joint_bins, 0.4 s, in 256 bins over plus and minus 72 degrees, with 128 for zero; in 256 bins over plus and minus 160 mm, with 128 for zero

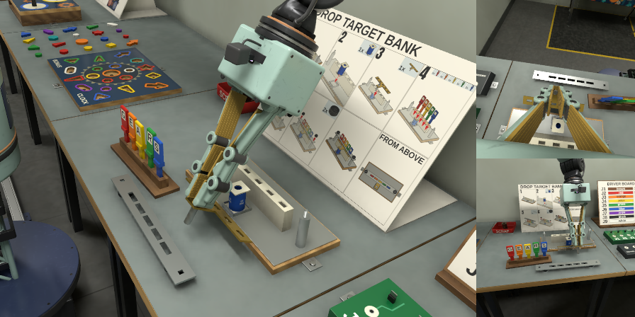R joints 56 49 90 -29 62 -39, 341 -725 90, -50 -2 -86, -3 100 -1, 12. Torso joints 143. Base. Camera 81 -1218 506, 45 71 -54, 86 -51 6

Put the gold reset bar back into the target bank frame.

133 117 135 149 112 110 1 128 128 128 128
